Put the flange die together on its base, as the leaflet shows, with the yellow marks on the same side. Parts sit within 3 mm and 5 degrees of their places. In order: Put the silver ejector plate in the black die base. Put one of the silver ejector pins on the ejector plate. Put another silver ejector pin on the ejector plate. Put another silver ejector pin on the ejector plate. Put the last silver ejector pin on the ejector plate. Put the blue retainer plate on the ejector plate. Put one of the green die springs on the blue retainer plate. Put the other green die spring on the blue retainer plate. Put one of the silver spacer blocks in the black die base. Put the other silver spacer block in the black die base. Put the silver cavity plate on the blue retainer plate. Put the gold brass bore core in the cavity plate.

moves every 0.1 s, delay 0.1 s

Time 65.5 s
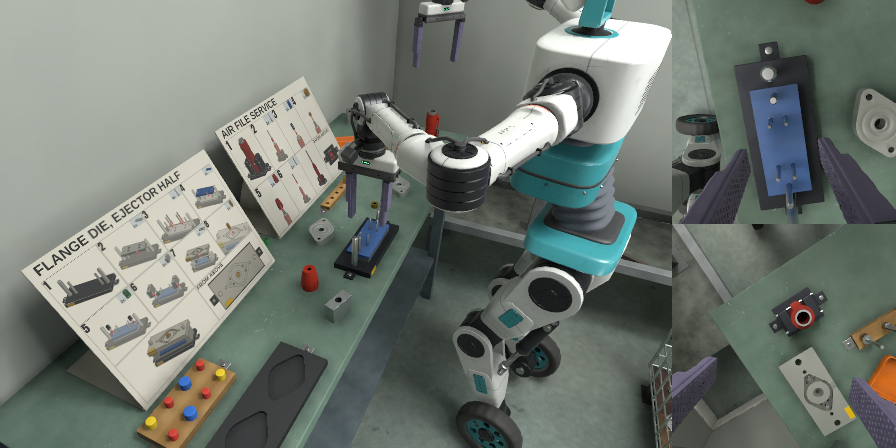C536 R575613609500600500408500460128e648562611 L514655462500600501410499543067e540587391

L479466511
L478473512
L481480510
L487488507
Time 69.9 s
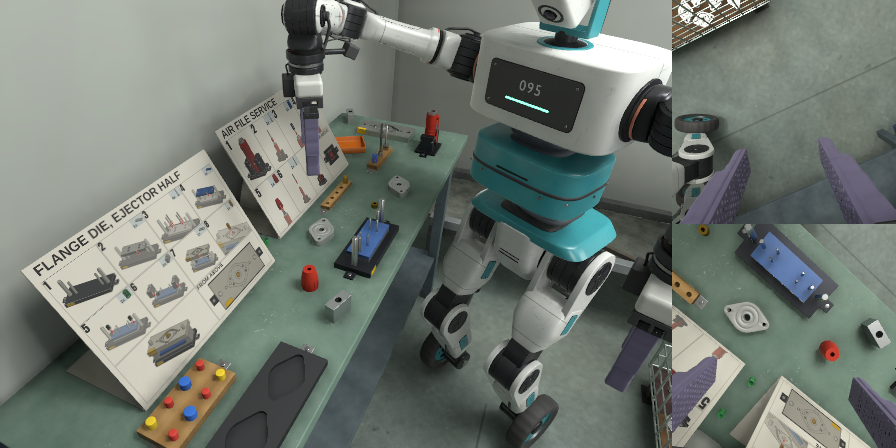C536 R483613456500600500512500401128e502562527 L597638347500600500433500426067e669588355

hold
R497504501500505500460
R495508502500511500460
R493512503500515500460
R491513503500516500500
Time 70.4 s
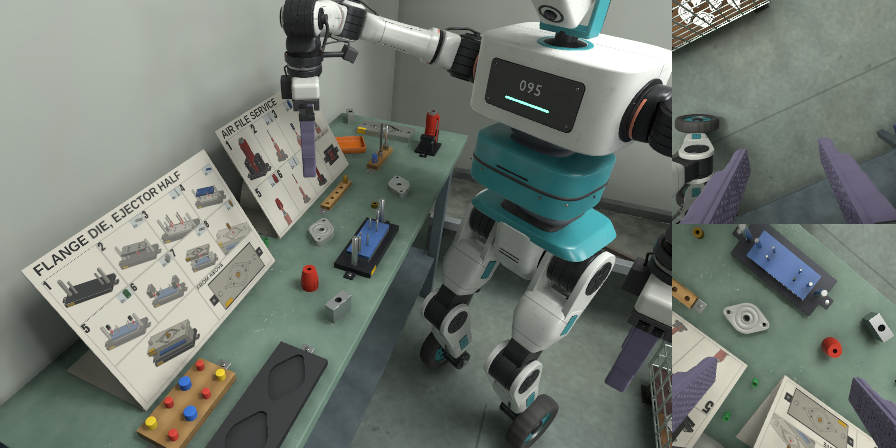C536 R482615457500600500504500400128e502563527 L597638346500600500433500426067e669588355

R491513503500517500460
R491514503500518500460
R491514503500518500460
R492513503500517500460
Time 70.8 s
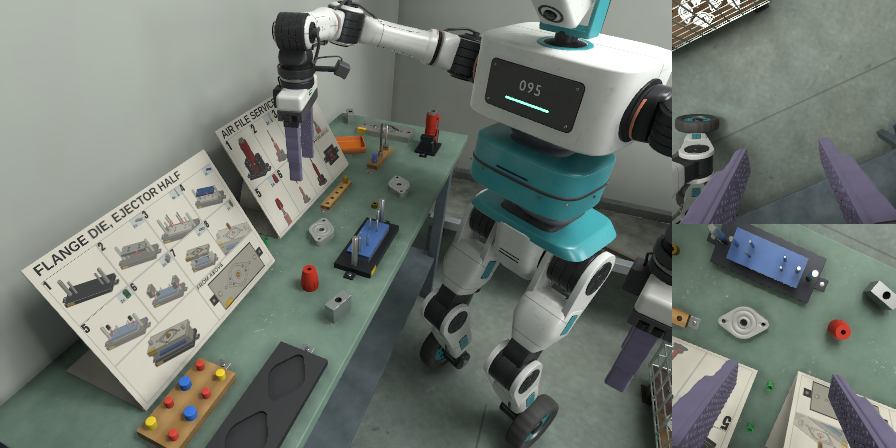C536 R478621458500600500477500403088e501565528 L597638346500600500433500426067e669588355

R492513503500517501460
R491514503500517501476
R491514504500517500500
R491513503499518500500
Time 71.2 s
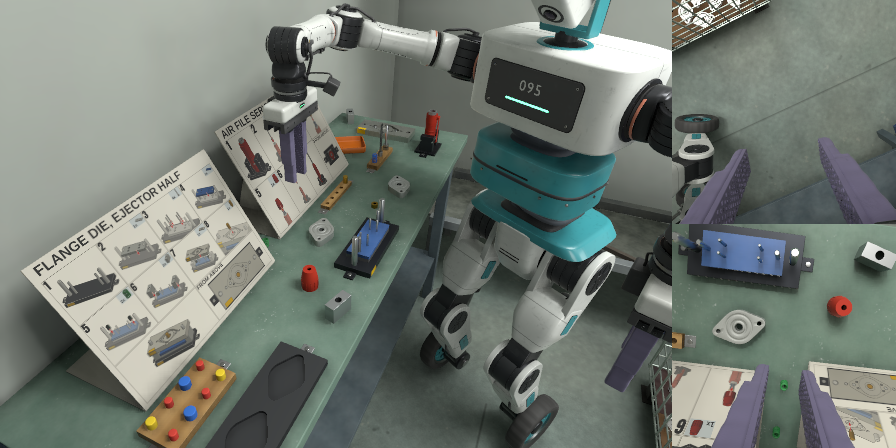C536 R475627459500600500452500412030e501568529 L597638346500600500433500426067e669588355

R491513503500518500500
R492514503500517500500
R492514503500517500500
R491513504500518500500
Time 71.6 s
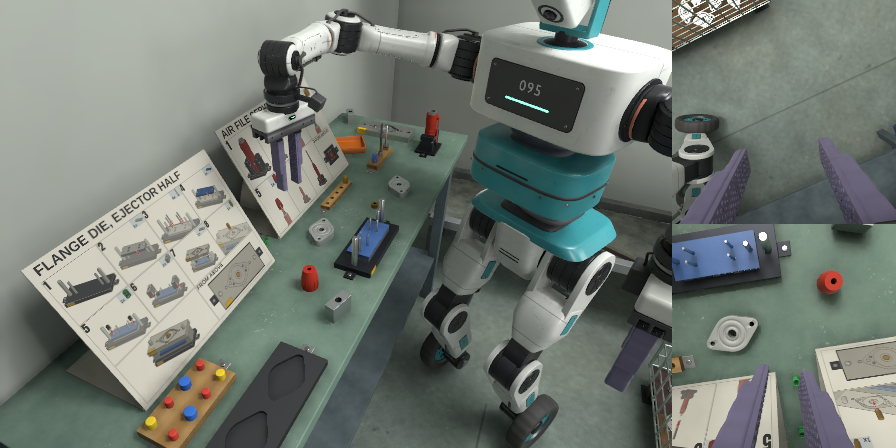C536 R471633460500600500430500429030e500571529 L597638346500600500433500426067e669588355

R491513503500517500500e500503501
R491513503500517501500e500502501
R492513503500517501500e499503499
R492514503500517500500
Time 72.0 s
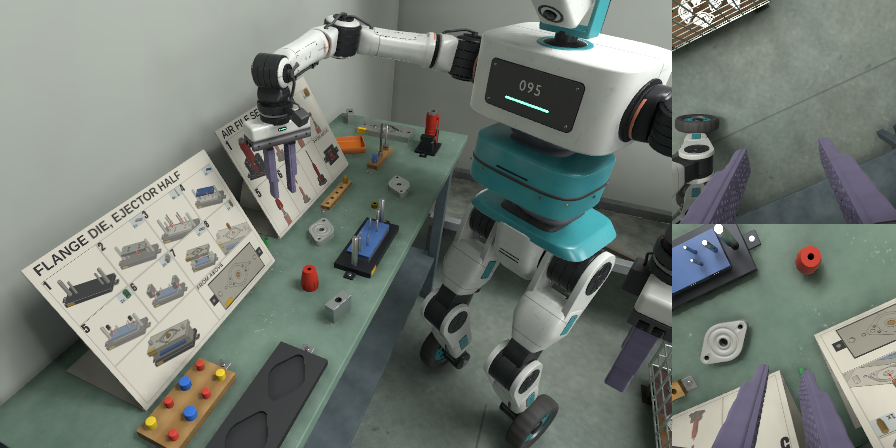C536 R467639462500600500413500450030e500572529 L597638346500600500433500426067e669588355

R491514503500518500500
R491514503500518500500
R492513503499517500500
R491513503500517501500
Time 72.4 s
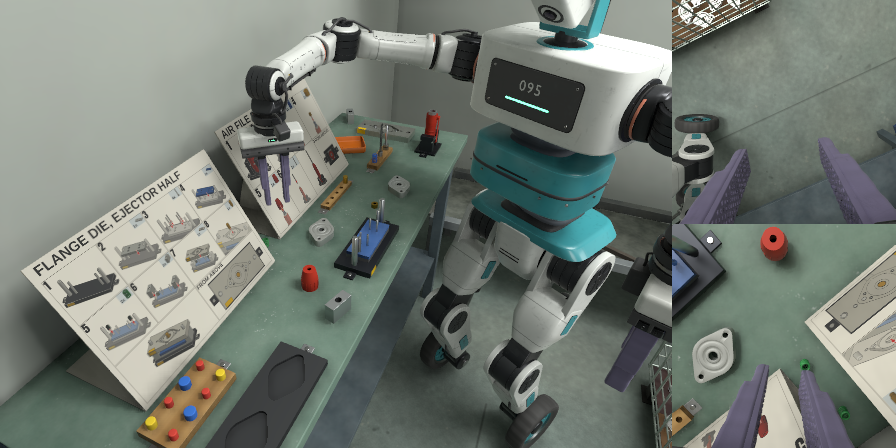C536 R463645463500600500403501476030e500575528 L597638346500600500433500426067e669588355

R491514503500517501500
R492513503500517500500
R491513504500518500500
R491514503500518500500
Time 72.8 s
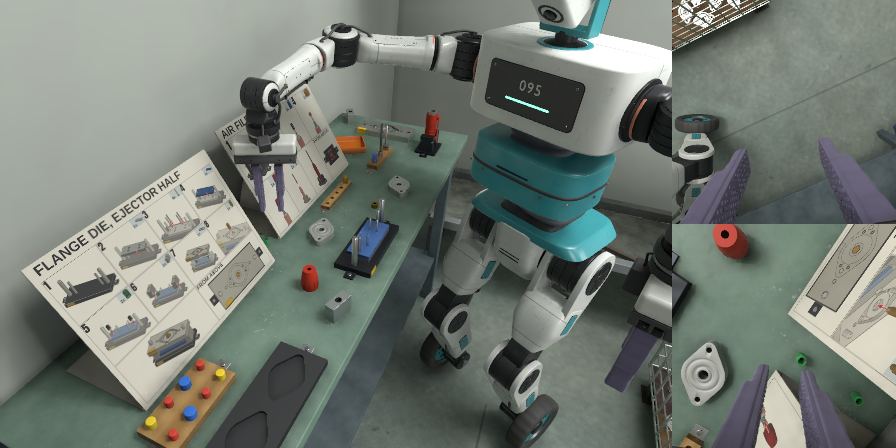C536 R459651465500600500400500503030e499578528 L597638346500600500433500426067e669588355

R493514502500517500500
R494514502500517501500
R494515502500517501500
R494516502500515500500
